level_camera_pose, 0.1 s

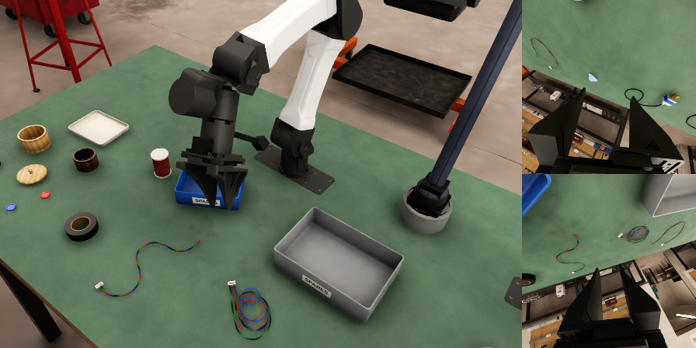R -60 571 535, -13 78 -61, 87 -20 -44, 33. L 406 564 128, -49 86 -11, 69 31 -65, 75. Camera 1532, 1 68 73, 100 -2 0
R485643384487578439587480456033 L602641282451586489569531435075

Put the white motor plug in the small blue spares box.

R487648374496579439597488478033
